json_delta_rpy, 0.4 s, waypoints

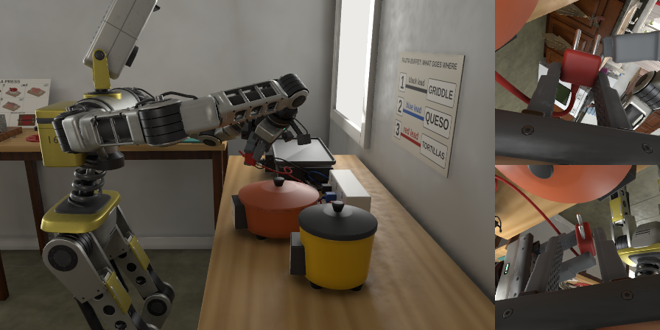R 490 -152 233, -29 53 -80, -54 -78 -32, 34. L 455 -119 214, -28 -86 -42, 2 -44 90, 35. Base. Camera 457 -1166 504, 0 96 -29, 100 0 -1

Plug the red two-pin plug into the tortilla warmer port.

{"right": {"position": {"x": 24.1, "y": 16.9, "z": -17.6}, "rotation": {"roll": -17.7, "pitch": -6.2, "yaw": -2.7}}, "left": {"position": {"x": -59.6, "y": -13.8, "z": 4.2}, "rotation": {"roll": 22.5, "pitch": -8.3, "yaw": 5.7}, "grip": 0.00}}
